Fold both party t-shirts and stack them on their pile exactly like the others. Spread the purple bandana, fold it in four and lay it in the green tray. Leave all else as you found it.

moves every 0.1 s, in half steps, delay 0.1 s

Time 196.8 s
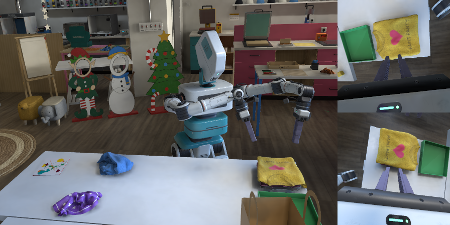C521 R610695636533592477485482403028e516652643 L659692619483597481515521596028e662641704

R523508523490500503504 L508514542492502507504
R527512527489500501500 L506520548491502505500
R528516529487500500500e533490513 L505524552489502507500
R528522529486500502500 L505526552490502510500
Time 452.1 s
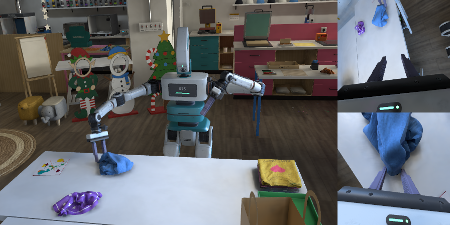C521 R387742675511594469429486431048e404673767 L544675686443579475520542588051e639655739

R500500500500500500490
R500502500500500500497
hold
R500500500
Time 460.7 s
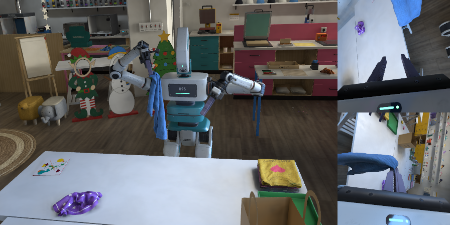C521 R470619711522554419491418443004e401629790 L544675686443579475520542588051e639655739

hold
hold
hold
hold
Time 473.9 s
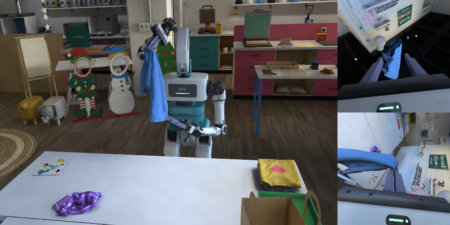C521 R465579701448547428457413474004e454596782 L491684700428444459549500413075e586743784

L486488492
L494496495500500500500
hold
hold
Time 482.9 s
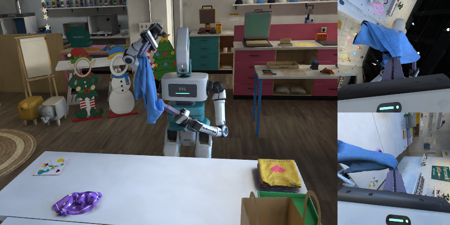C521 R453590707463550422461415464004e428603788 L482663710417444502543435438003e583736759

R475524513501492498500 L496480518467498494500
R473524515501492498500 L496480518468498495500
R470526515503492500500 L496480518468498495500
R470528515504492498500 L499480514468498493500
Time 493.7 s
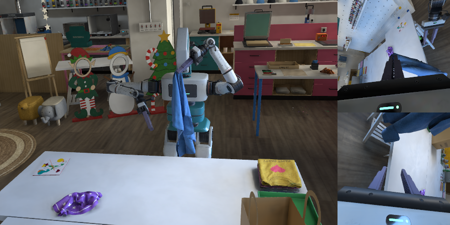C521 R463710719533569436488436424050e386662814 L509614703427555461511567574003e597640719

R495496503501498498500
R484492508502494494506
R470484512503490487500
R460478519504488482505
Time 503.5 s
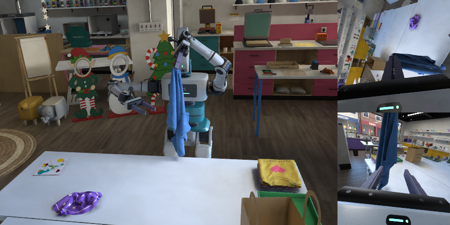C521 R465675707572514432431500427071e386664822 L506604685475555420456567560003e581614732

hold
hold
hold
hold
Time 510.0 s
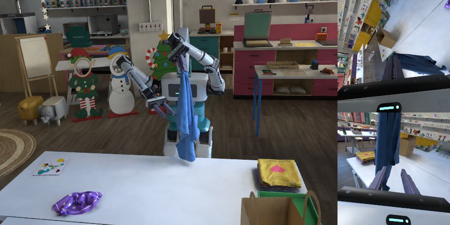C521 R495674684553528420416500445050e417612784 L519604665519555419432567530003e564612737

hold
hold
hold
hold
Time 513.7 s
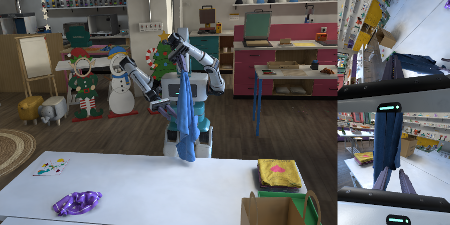C521 R502675675553528420417500445037e425613775 L519604665519555419432567530003e564612737

R515504481
R516506482
R515506481
R515506481
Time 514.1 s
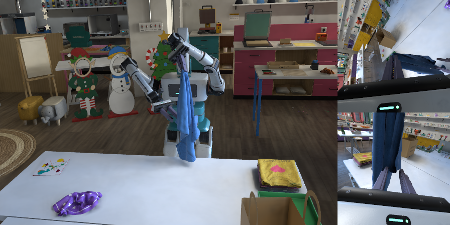C521 R505676671553528420417500445037e428614770 L519604665519555419432567530003e564612737

R510506480
R506508479
R497504478
R490504480
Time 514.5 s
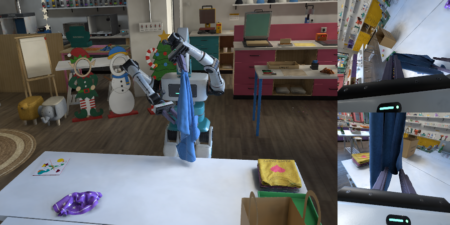C521 R508677666553528420417500445037e431616766 L519604665519555419432567530003e564612737

R492504481
R499504482
R504502485
R505502491
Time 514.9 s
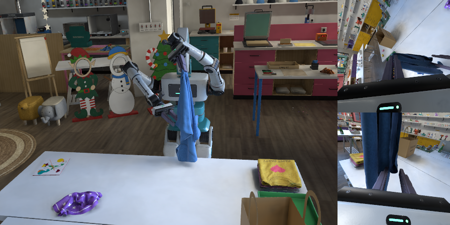C521 R506678662553528420417500445037e430619764 L518604665519555419432567530003e564612737

R504502495
hold
hold
hold
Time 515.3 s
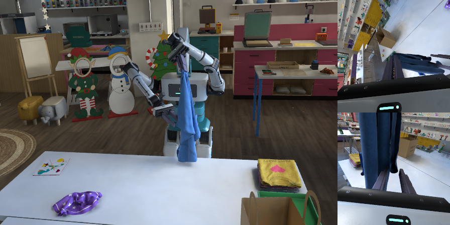C521 R507679660553528420417500445037e431619763 L519604665519555419432567530003e564612737

hold
hold
hold
hold
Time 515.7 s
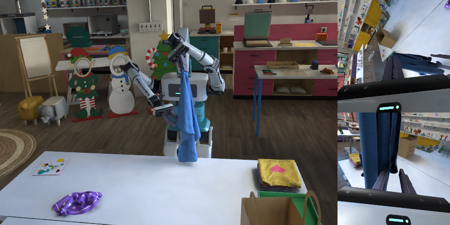C521 R507679660553528420417500445037e431619763 L519604665519555419432567530003e564612737

hold
hold
hold
hold
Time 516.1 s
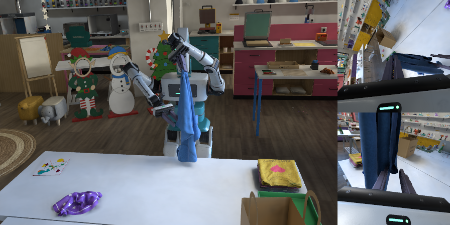C521 R507679660553528420417500445037e431619763 L519604665519555419432567530003e564612737

hold
hold
hold
hold
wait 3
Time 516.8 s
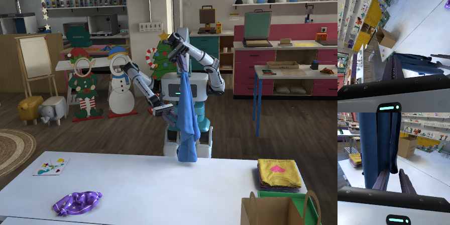C521 R507679660553528420417500445037e431619763 L519604665519555419432567530003e564612737

hold
hold
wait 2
R497500500
R494500498
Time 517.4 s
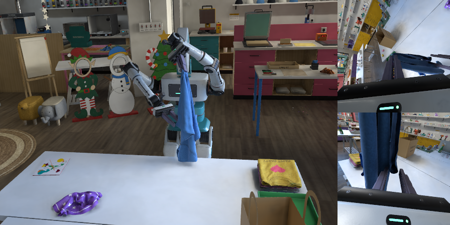C521 R507679660553528420417500445037e431619763 L519604665519555419432567530003e564612737

R491500495
R488500493
R487502490
R489502489
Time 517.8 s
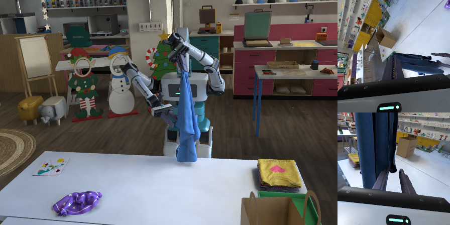C521 R505679659553528420417500445037e429621763 L519604665519555419432567530003e564612737

R494502485
R498500483
R501502486
R503504487
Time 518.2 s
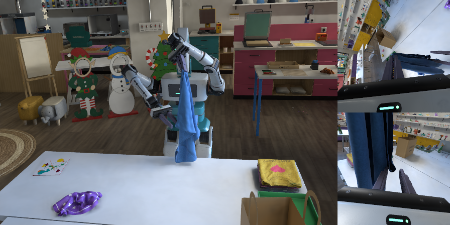C521 R504679656553528420417500445037e428623762 L519604665519555419432567530003e564612737

R503502490
R503500492
hold
hold
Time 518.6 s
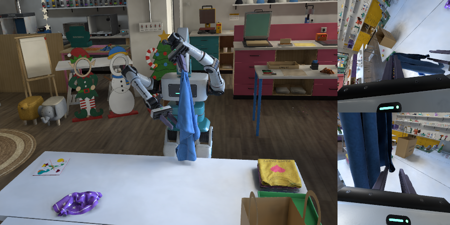C521 R504680654553528420417500445037e429624760 L519604665519555419432567530003e564612737

hold
hold
hold
hold
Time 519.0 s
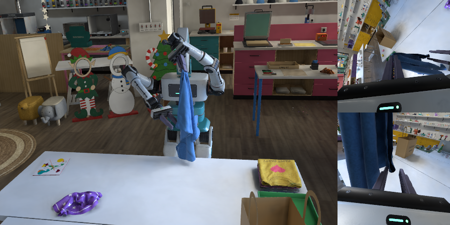C521 R504680654553528420417500445037e429625760 L519604665519555419432567530003e564612737

hold
hold
hold
hold
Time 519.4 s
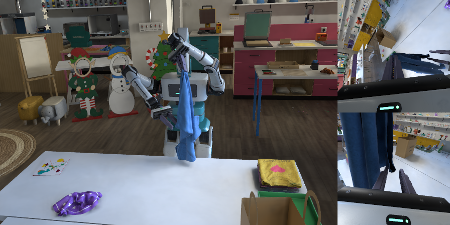C521 R504680654553528420417500445037e429624760 L519604665519555419432567530003e564612737

hold
hold
hold
hold
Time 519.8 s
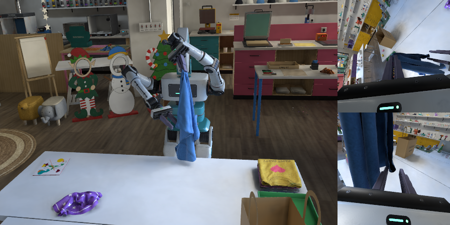C521 R504680654553528420417500445037e429624760 L519604665519555419432567530003e564612737

hold
hold
hold
hold
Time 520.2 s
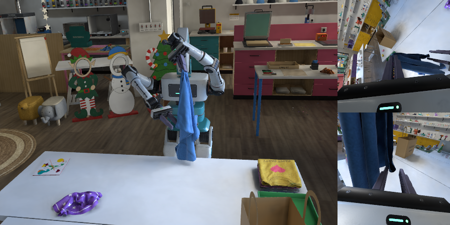C521 R504680654553528420417500445037e429624760 L519604665519555419432567530003e564612737

hold
hold
hold
hold
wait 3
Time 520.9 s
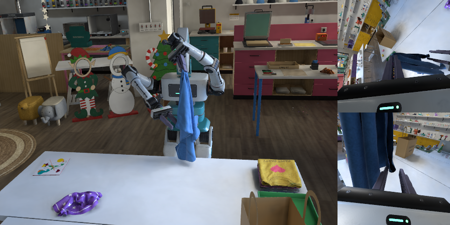C521 R504680654553528420417500445037e429624760 L519604665519555419432567530003e564612737

hold
hold
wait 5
R504502495
R509504492
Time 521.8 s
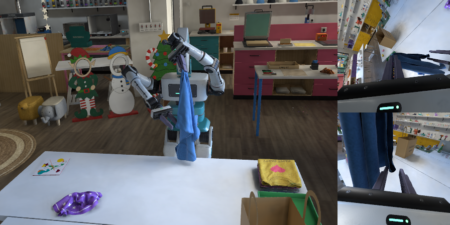C521 R504680654553528420417500445037e429624760 L519604665519555419432567530003e564612737

R513504490
R512504491
R508502496
hold
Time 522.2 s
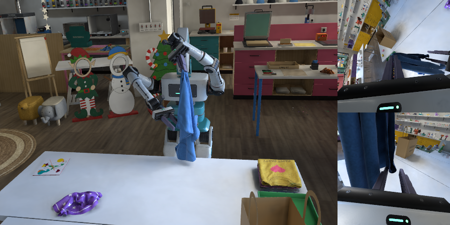C521 R507681652553528420417500445037e431625758 L519604665519555419432567530003e564612737

hold
R499500502500500500487
hold
hold
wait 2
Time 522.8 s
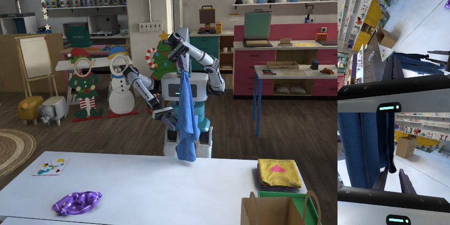C521 R507681652553528420417500445028e432625758 L519604665519555419432567530003e564612737

hold
R500500500500500500490
hold
R500500500500500500497
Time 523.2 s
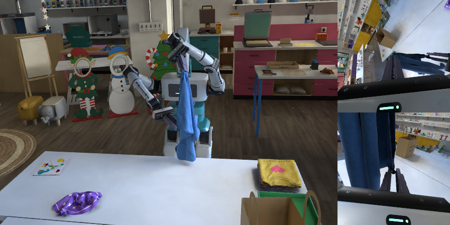C521 R507681652553528420417500445014e431625758 L519604665519555419432567530003e564612737

hold
R500500500500500500495
R500500500500500500495
hold
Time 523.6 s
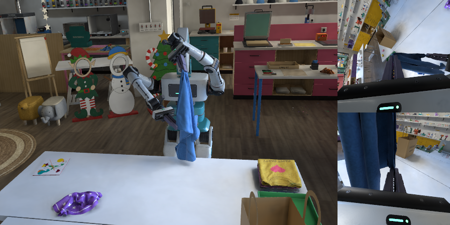C521 R507681652553528420417500445004e431625758 L519604665519555419432567530003e564612737

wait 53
R495498506500498500500 L500500500500502500500e506494502
R490496513500496500500 L502500501500504500500
R484492520500494500500 L502498504500508500500
R479492527502492501500 L503500505500510500500
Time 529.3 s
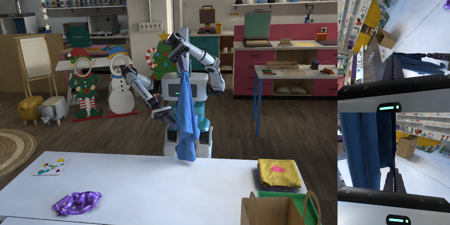C521 R505680654555528421418500443004e429626759 L519604665517555418433567531003e565611738

R474488533502492501500 L505502507501512498500
R473486537502490501500 L505502507501512498500
R473486537500490500500 L507500508501512498500
R472486536500490500500 L507502508501514498500
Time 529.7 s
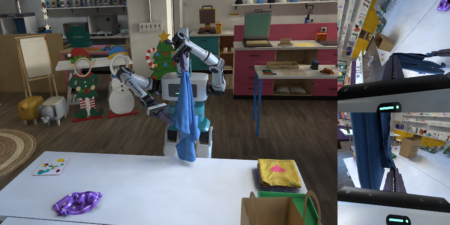C521 R500677661559529425422500438004e418628766 L520604667510555417437568538003e571612735

R474484536502488501500 L508502509500514500500
R476482537502488501500 L508502509502514501500
R476482537502490501500 L507502511503514500500
R474482536502490501500 L509502512501514498500
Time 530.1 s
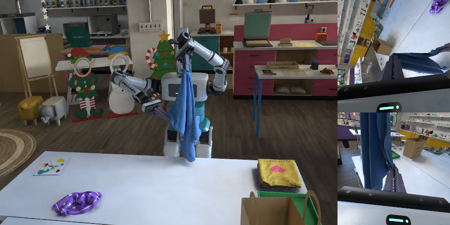C521 R494673669565530430427500432004e406635774 L522605669501556417441567545003e579613733

R476480537502490501500e467522535 L509504512501514498500
R474480536503492502500e474510536 L510502510501512498500
R476478534505494504500 L513502513500512500500e536502500
R476480534505496504500 L512504514500514500500e540502504
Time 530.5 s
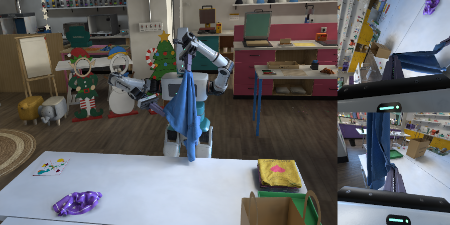C521 R488669678569532435431500428004e399640782 L524605671493556418447568551003e585615732

R477478536503498505500 L513504515501512498500e539502505
R476478534505498507500 L513504515501512498500e535502504
R475476531506498505500 L513504515501512498500e534506502
R475476531506498505500 L515506514501512498500e533510500
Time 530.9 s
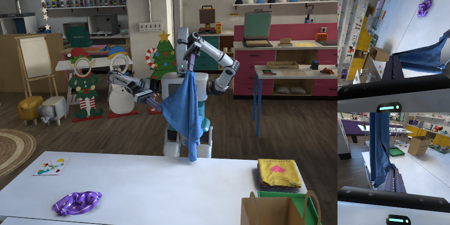C521 R483664685568537437432500426004e396638790 L527606675485556419452568556003e594615733

R477474533505498507500 L515506514501514498500
R480474532505496507500 L515506517500514500500
R481472531505496507500 L516506518501514498500
R479470530505498507500 L516508518501514498500
